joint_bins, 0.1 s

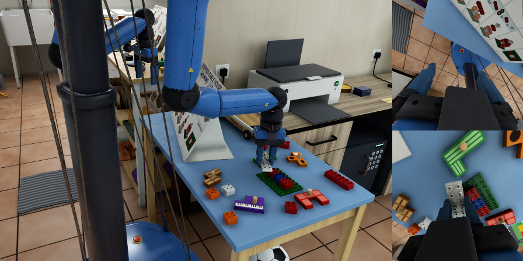R joints 16 -12 98 0 -86 -65, 343 -291 66, 0 0 -100, 75 -66 0, 31. L joints 2 -33 145 0 -112 -2, 223 222 247, 0 0 -100, 0 -100 0, 94. Torso joints 787. Base. Camera -453 -792 631, 61 65 -45, 74 -67 3

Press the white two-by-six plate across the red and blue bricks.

135 131 124 128 129 99 0 128 128 128 128 128 128 255 128 128 128 128
